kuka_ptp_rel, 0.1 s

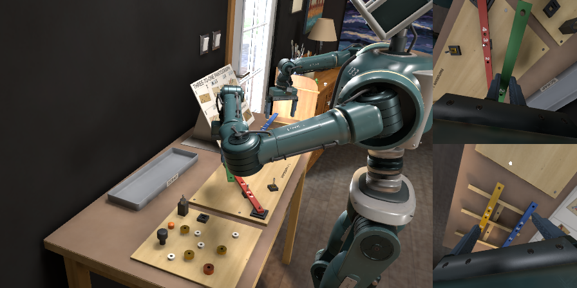R joints 78 80 -89 110 -96 80 -100, 389 -399 104, 1 0 -100, 76 65 0, 110. L joints 68 31 -74 103 73 -98 4, 439 104 114, 0 0 -100, 90 44 0, 19. Torso joints 494. Base. Camera 102 1058 642, 33 -84 -43, -92 -39 4

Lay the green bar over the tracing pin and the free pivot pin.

L: PTP_REL {A1 -0.49, A2 -3.46, A3 -0.44, A4 0.32, A5 -0.87, A6 -0.64, A7 5.80}
L: GRIP(0.1)
